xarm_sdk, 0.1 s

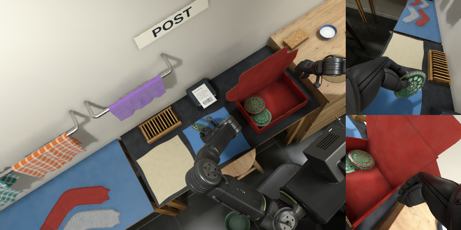R 395 -345 152, 0 0 -100, 100 9 0, 4, tips 13 31 105, 18 47 105, 3 48 106, -11 48 102, -23 50 92. L 527 148 163, 71 -14 -69, 26 -86 45, 1, tips 14 -31 105, 18 -45 105, 4 -44 105, -10 -43 101, -23 -44 91. Base. Camera 138 340 1502, 38 -10 -92, -67 -72 -19
right.set_servo_cartesian([394.8, -344.9, 152.2, 179.7, 0.2, 95.0])
right.set_gripper_position(46)
right.move_thumb(12.5, 30.7, 104.7)
right.move_index(17.7, 47.4, 105.2)
right.move_middle(3.3, 47.9, 105.5)
right.move_ring(-10.6, 48.3, 102.1)
right.move_little(-23.2, 49.9, 91.9)
left.set_servo_cartesian([526.7, 148.1, 163.2, 147.0, -35.1, 37.3])
left.set_gripper_position(7)
left.move_thumb(13.6, -31.4, 104.5)
left.move_index(18.5, -45.4, 105.3)
left.move_middle(4.0, -44.0, 104.9)
left.move_ring(-9.9, -43.4, 101.3)
left.move_little(-22.6, -43.5, 91.1)
base.move(0.0, 0.0, 0.0)

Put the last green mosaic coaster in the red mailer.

right.set_servo_cartesian([394.7, -345.2, 152.3, 179.7, 0.2, 95.0])
right.set_gripper_position(41)
right.move_thumb(13.0, 31.1, 104.9)
right.move_index(17.7, 47.1, 105.7)
right.move_middle(3.3, 48.0, 105.6)
right.move_ring(-10.6, 48.9, 102.2)
right.move_little(-23.1, 50.5, 91.9)
left.set_servo_cartesian([494.4, 101.0, 162.9, 141.4, -30.7, 42.8])
left.set_gripper_position(0)
left.move_thumb(12.8, -48.0, 98.3)
left.move_index(17.4, -36.8, 101.9)
left.move_middle(4.1, -38.5, 102.1)
left.move_ring(-9.8, -42.8, 101.0)
left.move_little(-22.6, -43.6, 91.1)
